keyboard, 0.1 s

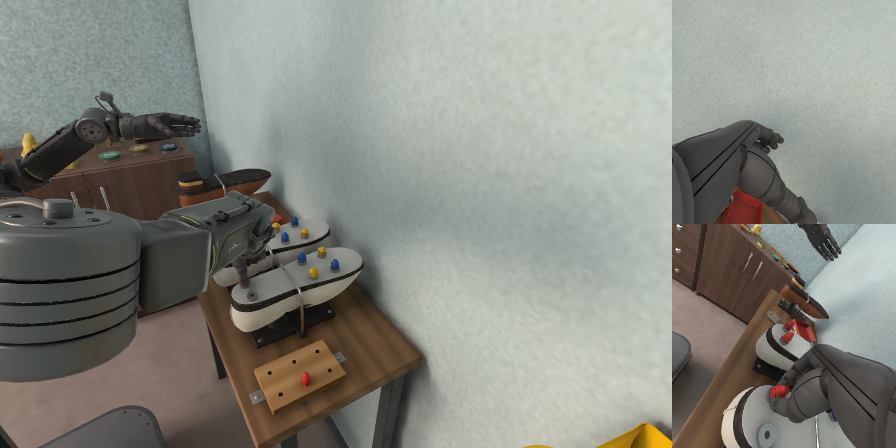R -158 456 534, 1 100 -3, -26 3 96, 4, tips 12 28 104, 13 52 106, 5 38 53, -9 36 47, -18 35 43. L -370 291 901, 93 9 -36, -36 -2 -93, 81, tips 13 10 103, 18 -89 104, 3 -89 105, -11 -90 102, -24 -88 86. Base. Camera 592, 2 53 85, 100 -3 0

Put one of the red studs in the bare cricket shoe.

R> a1 e10 x4
